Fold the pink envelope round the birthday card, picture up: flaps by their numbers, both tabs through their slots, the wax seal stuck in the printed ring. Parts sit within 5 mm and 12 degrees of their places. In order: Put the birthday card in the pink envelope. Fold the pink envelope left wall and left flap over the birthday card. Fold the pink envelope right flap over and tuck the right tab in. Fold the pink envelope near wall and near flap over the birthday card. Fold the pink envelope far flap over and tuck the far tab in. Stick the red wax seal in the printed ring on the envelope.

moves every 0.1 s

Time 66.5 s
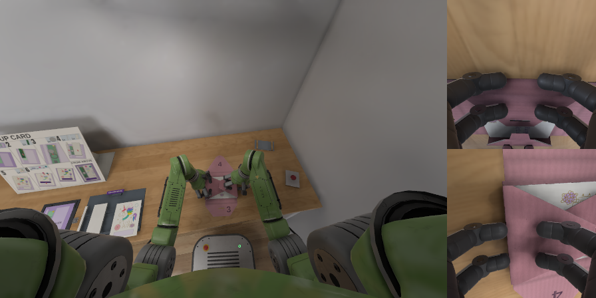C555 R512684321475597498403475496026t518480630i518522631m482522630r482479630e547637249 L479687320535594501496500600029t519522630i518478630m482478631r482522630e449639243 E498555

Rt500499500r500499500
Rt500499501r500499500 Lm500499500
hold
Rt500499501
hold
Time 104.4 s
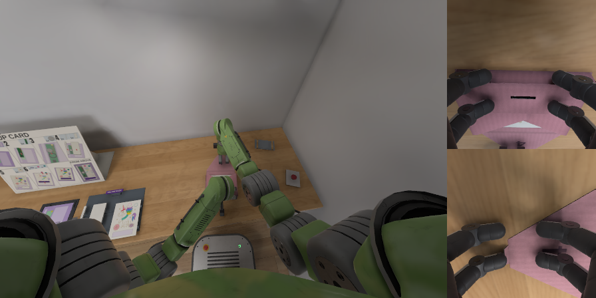C555 R499687365500600502503502400028t518478630i518522631m482522631r482476631e528618293 L497682309500597524400500498061t519538639i518462639m482462639r482538638e448646240 E498555

R501500498503500500500
R500500498503500500500r500504499
R500500497503500500500r500504499
Rr500505499
R501501497
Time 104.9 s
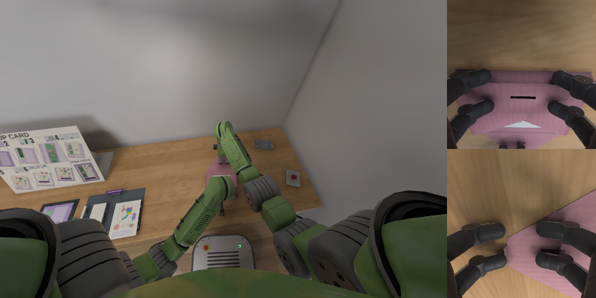C555 R499687365500600507503507400028t518478630i518522631m482522631r482476631e529620290 L497682309500597524400500498061t519538639i518462639m482462639r482538638e448646240 E498555

hold
R501501497499500500500r500506498
R501502496498500500500
R501502497497500500500r500506498
R500501498496500500500
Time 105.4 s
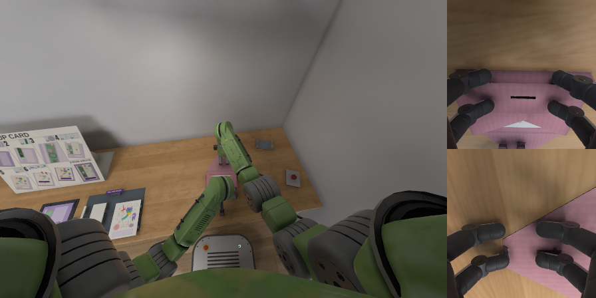C555 R499687364500600505502505400028t518478630i518522631m482522631r482480630e529620290 L497682309500597524400500498061t519538639i518462639m482462639r482538638e448646241 E498555

R500500499496500500500
R500500499496500500500
R501500499497500500500r500499501
R501500499498500500500
R500500500498500500500r500498501
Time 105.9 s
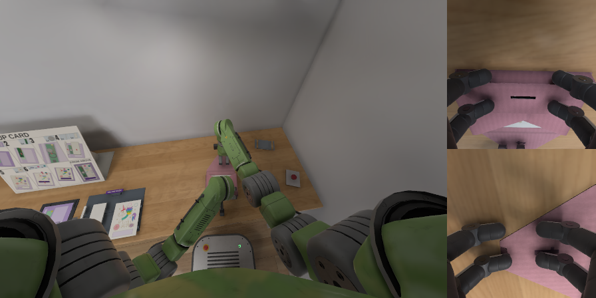C555 R499687363500600498502498400028t518478630i518522631m482522631r482482629e529618293 L497682309500597524400500498061t519538639i518462639m482462639r482538638e448646240 E498555

R500495501r500497501
R499491503498500500500 Lm500499501
R495493507495500499500r500497501
R491497511493500499500
R489501511492499500500r500499500 Lm500499500
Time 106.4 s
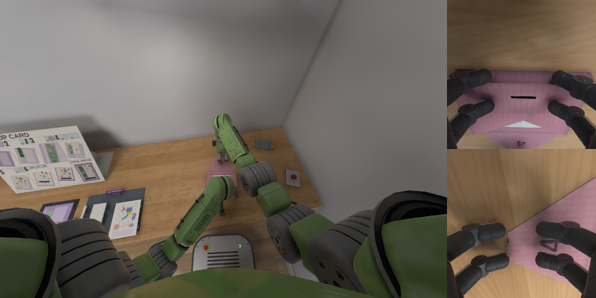C555 R497685366501600491502491400028t518478630i518522631m482522631r482478631e525612301 L496681309500597524400500498061t519538639i518462639m482462639r482538639e448646241 E498555

R490502507493500500500
R494501503
hold
Lr500502503
hold
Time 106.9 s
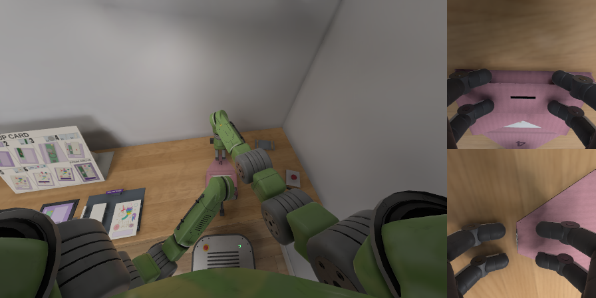C555 R495686368501599485502485401028t518478630i518522631m482522631r482478631e523607307 L497682309500597524400500498061t519538639i518462639m482462638r482538638e448646240 E498555

hold
hold
R500502496499500500500 Lm500500501r500502502
R501504493498500500500
R501503493
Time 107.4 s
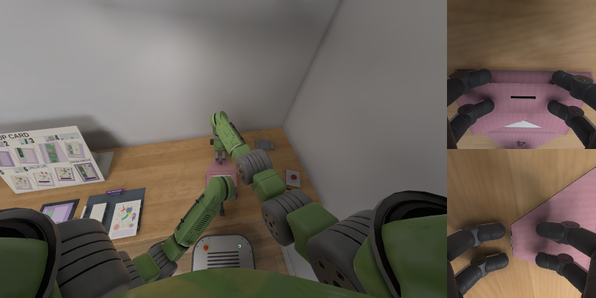C555 R495687366501599483502483401028t518478630i518522631m482522631r482478630e523608307 L497681309500597524400500498061t519538639i518462639m482462639r482538639e448646240 E498555

R500501494
R500500493
R501499493
R501493496499500500500
R501487497t500502500
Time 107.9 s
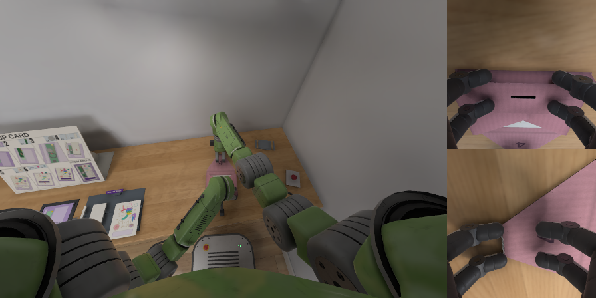C555 R495685364500598483502483402030t518476631i518522631m482522631r482476631e524609304 L497681309500597524400500498061t519538639i518462639m482462639r482538639e448646240 E498555

R501480495r500502500
R501475493498500500500t500503500r500503500
R500472491t500501500r500502500
R501473487498500500500
R501476483t500499500e503491488
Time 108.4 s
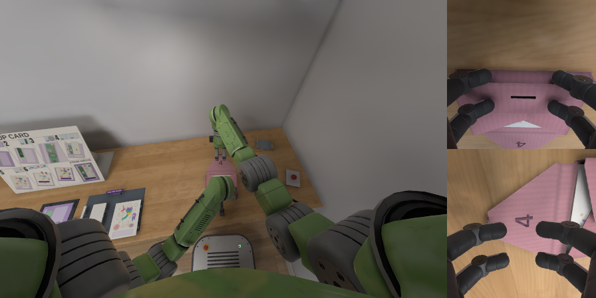C555 R495672359500598481502481402027t518479631i518522631m482522631r482479631e525606301 L497682309500597524400500498061t519538639i518462639m482462639r482538639e448647240 E498555

R501479482498500500500r500499500
R500482480 Lm500499500
R500485477498500499500
R501486475498500499500 Lr500502501
R501489477498499500500
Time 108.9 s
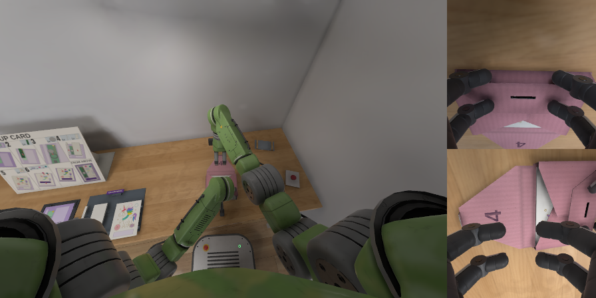C555 R495664347500598479502479402028t518478631i518522631m482522631r482478631e527605291 L497683309500597524400500498061t519538639i518462639m482462639r482538638e447647240 E498555

R500490489 Lm500500499
R500491503 Lm500500501
R500500519 Lm500500501
R500513530 Lm500500501
R499522534 Lr500501502
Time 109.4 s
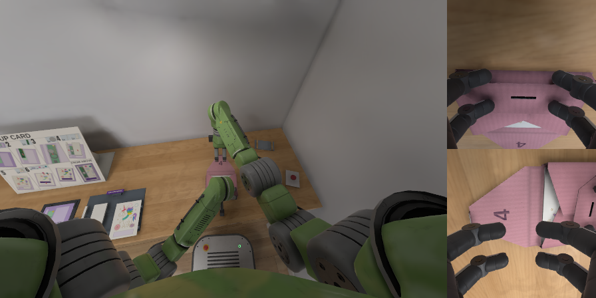C555 R495666354501597477503477403028t518478631i518522631m482522631r482478631e526603296 L497683309500597524400500498061t519538639i518462639m482462638r482539638e447647240 E498555

R499525530
R500517518
hold
R500500500
hold
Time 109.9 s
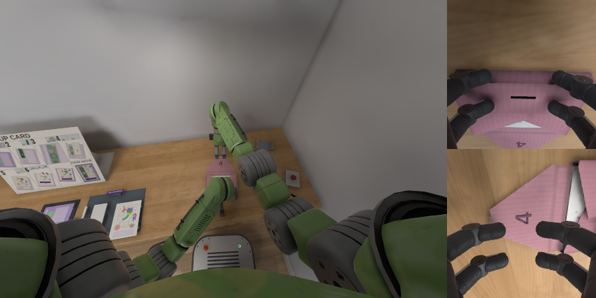C555 R495671361501597477503477403028t518478631i518522631m482522631r482478631e524604304 L497683309500597524400500498061t519538639i518462639m482462639r482538638e447647240 E498555

R500502501
R500514507502500500500
R500525512503500500500
R500530513503500500500
R500529512503501500500
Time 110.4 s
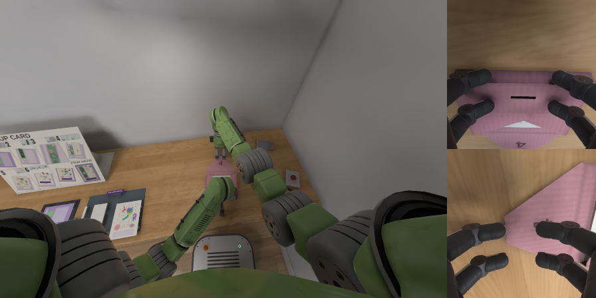C555 R495682366501598480503480402028t518478631i518522631m482522631r482478631e523606307 L497683309500597524400500498061t519538639i518462639m482462639r482538638e447647240 E498555

R500524506503501500500
R500518500
R500510495
R500503493
R500500493
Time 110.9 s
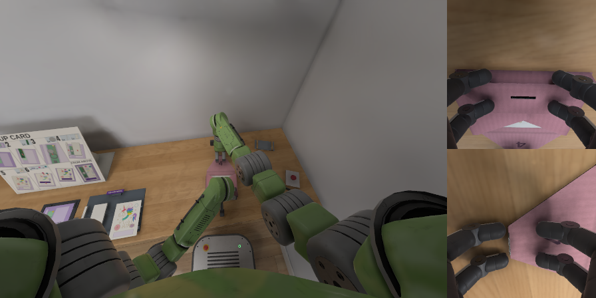C555 R495688365501598482502482402028t518478631i518522631m482522631r482478631e523610307 L497683309500597524400500498061t519538639i518462639m482462639r482538638e447647240 E498555

R501499494
R501497496
R501492497
R500481495499500500500
R500471492t500502499r500502499
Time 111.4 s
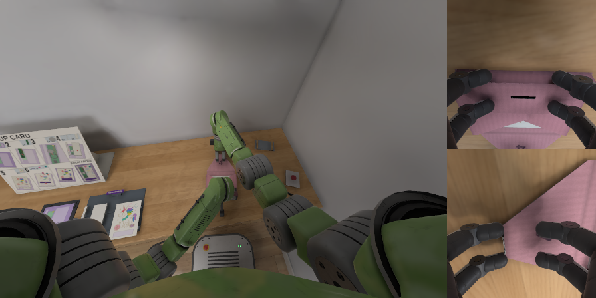C555 R495682363501598482502482402030t518476631i518522631m482522631r482476631e524610304 L497683309500597524400500498061t519538639i518462639m482462639r482538638e447647240 E498555

R501469488498500500500t500503499 Lr500501503
R501472485e502489492 Le499501499
R501477482497500500500t500503499
R501480480r500503500
R501483477t500503499
